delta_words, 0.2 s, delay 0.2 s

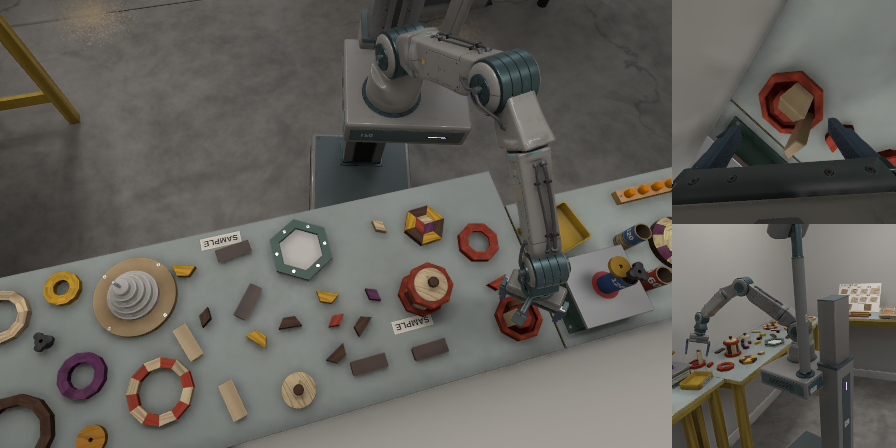R 514 1013 207, 29 95 -13, -82 32 48, 110. Base. Camera 1097, 6 93 37, 100 -6 0

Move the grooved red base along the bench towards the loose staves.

R right 1 down 14 away 2 tipnear 30 ccw 19 tipleft 13 B500500500
